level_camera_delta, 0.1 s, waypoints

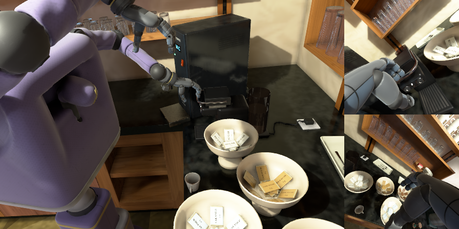R -74 209 646, 0 100 0, 97 0 -23, 83, tips 17 -11 104, 26 92 107, 7 92 107. L 24 590 1028, 24 97 4, -96 24 -13, 51, tips 17 -7 106, 26 -73 106, 7 -73 106. Camera 1728, -6 55 83, 99 11 0

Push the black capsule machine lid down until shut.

R502501501 L498521500499500503501t500500500i500500501m500501501
